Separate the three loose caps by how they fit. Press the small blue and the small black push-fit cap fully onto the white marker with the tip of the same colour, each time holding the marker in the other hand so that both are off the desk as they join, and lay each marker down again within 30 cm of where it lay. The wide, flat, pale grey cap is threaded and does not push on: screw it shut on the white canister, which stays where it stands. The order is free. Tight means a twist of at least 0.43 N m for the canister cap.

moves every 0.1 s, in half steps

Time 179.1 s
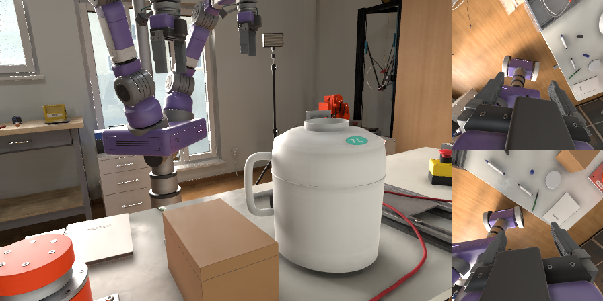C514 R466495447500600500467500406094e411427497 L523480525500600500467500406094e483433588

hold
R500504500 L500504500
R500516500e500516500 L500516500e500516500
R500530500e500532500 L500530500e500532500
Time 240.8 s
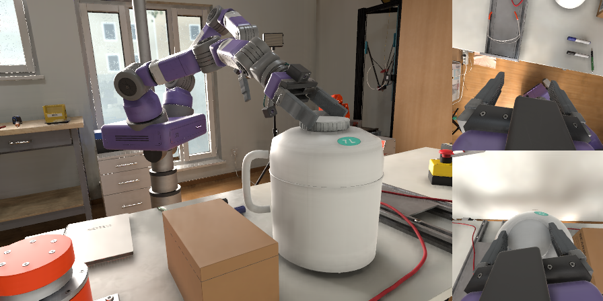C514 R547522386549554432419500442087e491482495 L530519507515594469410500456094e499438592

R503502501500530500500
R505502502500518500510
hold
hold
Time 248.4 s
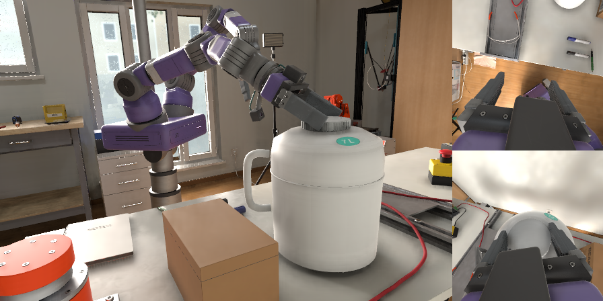C514 R549523387569554452443500418086e484480483 L530519507515594469410500456094e499438592

R499500503500468500500
R499500503500478500500
R501500502500486500500
R500500500500492500500
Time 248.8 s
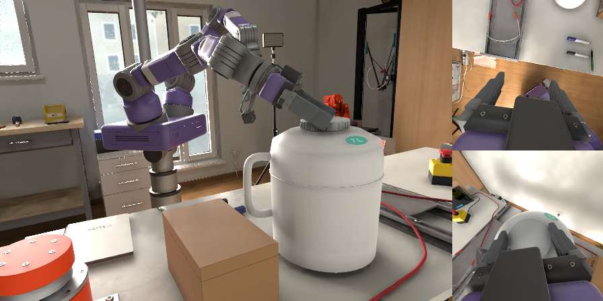C514 R549523387578554468462500407086e479481476 L530519507515594469410500456094e499438592

hold
hold
R500518500
R500534500500500500500
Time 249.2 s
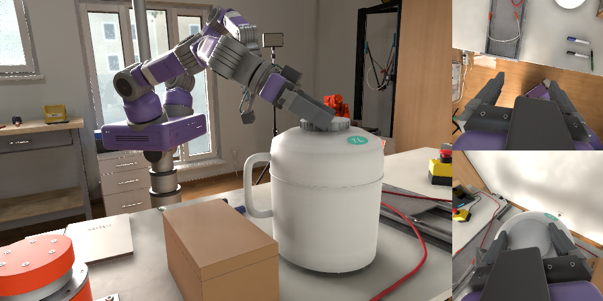C514 R549523387578554469463500407086e479482475 L530519507515594469410500456094e499438592

R500548500501502502500e508524503
R500558500502504506500e512526508
R502560499503514507500
R499560498506526508500
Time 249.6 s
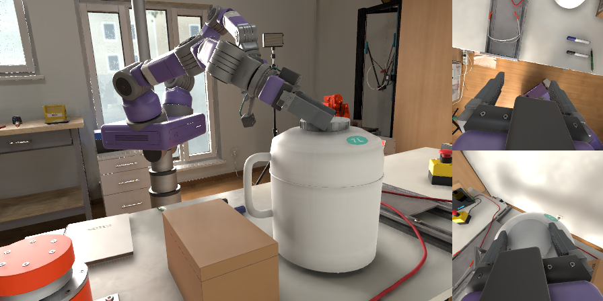C514 R549523387579550466461499408087e480483477 L530519508515594469410500456094e499438592

R498560496508536510500
R500560494508540510500
R497558493508538508500
R495558493508532508500
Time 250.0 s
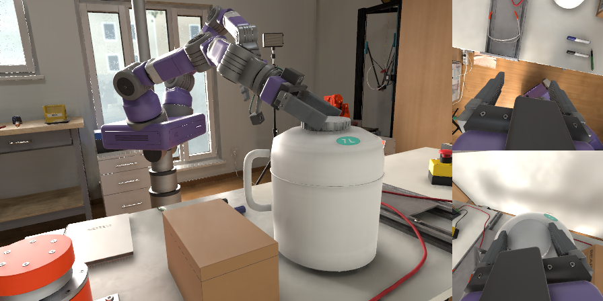C514 R549523387570550449441500419087e486480487 L530519508515594469410500456094e499438592

R497558493508524508500
R497558493508518508500
hold
hold
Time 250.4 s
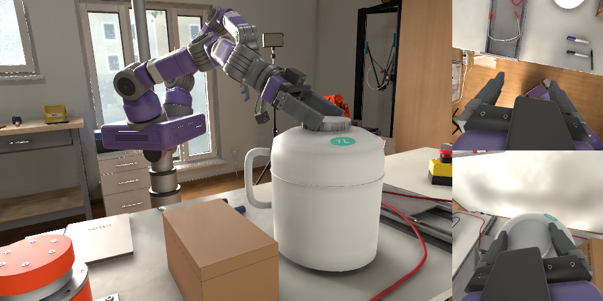C514 R549523387565550443434500425086e488480489 L530519508515594469410500456094e499438592

R497530497e505510502
R497506497508504508510
R497500497507502506500
hold
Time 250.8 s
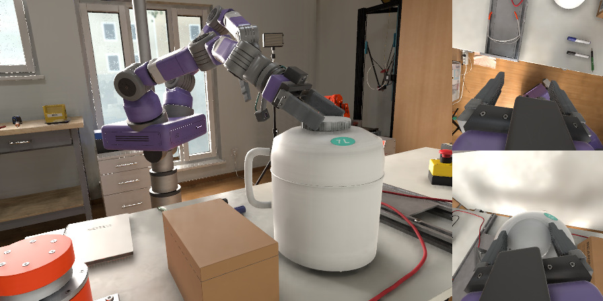C514 R549523387564553444434500425087e488479490 L530519507515594469410500456094e499438592

R497498499
hold
hold
hold
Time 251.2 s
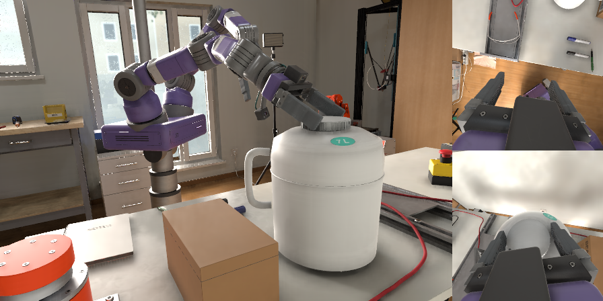C514 R548523387563554444433500426094e487479490 L530519507515594469410500456094e499438592

hold
hold
hold
R498498501
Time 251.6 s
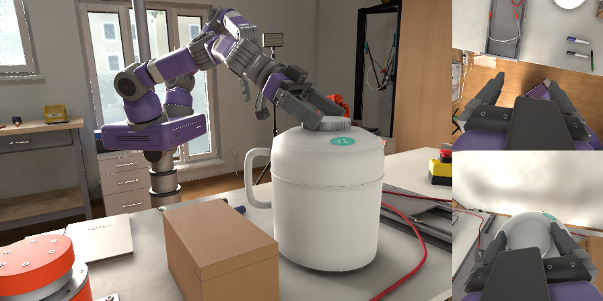C514 R548523387562554444433500426094e487479490 L530519507515594469410500456094e499438592

R492480508
R485460517
R472450531
R460452545e503446555
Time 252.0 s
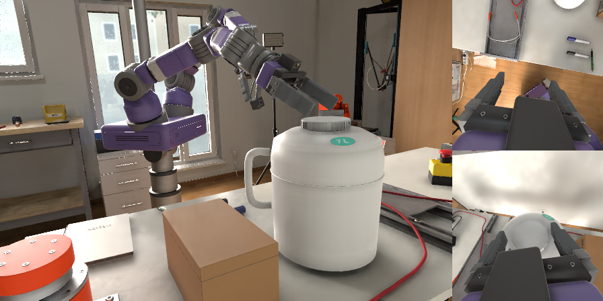C514 R545516391563554444433500426094e488471495 L530519507515594469410500456094e499438592

R454460551e503448559
R452470552e500454558
R456478546
R462482539
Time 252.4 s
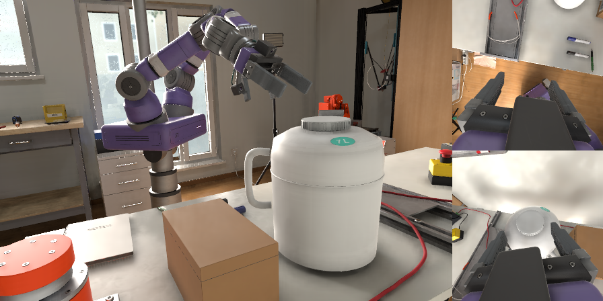C514 R535508402563554444433500426094e488461507 L530519507515594469410500456094e499438592

R470484532
R478490524
R488494513
hold
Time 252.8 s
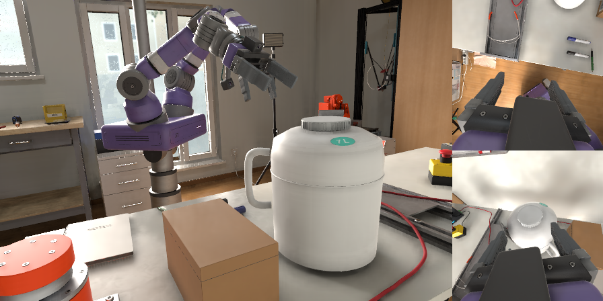C514 R530505407563554444433500426094e486456513 L530519507515594469410500456094e499438592

hold
hold
hold
hold
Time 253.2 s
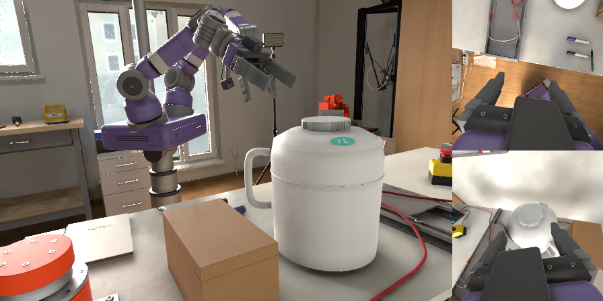C514 R530505407563554444433500426094e486456512 L530519507515594469410500456094e499438592

hold
hold
hold
hold
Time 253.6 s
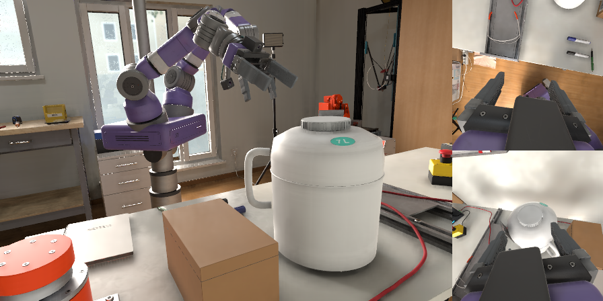C514 R530505407563554444433500426094e486456512 L530519507515594469410500456094e499438592

done
